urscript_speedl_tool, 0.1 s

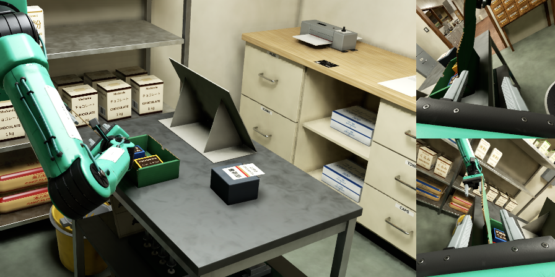R -278 716 1536, -42 15 90, 63 -66 40, 50. L -433 819 1794, 66 20 -72, -63 67 -40, 59. Base. Camera 1763, 3 42 91, 100 -6 0

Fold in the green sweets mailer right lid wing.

speedl(in_tool([-0.002, -0.002, 0.140, 0.00, 0.00, 0.00]), a=5) # right
rq_move(139) # right
speedl(in_tool([0.000, 0.000, 0.000, 0.00, 0.00, 0.00]), a=5) # left
rq_move(117) # left
set_base([0.000, 0.000, 0.00])
